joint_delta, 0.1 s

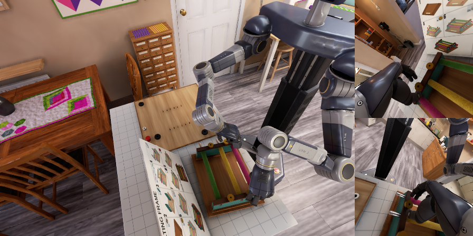R joints -1 78 -76 53 108 -100 -96, 442 59 999, 0 0 -100, -88 47 0, 35, tips 15 22 124, 23 72 126, 6 72 125, -10 41 66, -21 39 60. L joints 47 50 -63 103 14 -106 62, 517 291 999, 0 0 -100, -74 -67 0, 35, tips 15 -22 124, 24 -71 125, 6 -72 125, -10 -40 66, -22 -39 60. Torso joints 628. Base. Camera 805 379 1715, -25 -60 -76, -87 49 -10

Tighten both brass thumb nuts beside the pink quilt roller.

R500499500500499502500501t500500500i500500500m500500500r500500500l500500500 L499500500498500502499501t500500500i500500500m500500500r500500499l500500500 B500500500
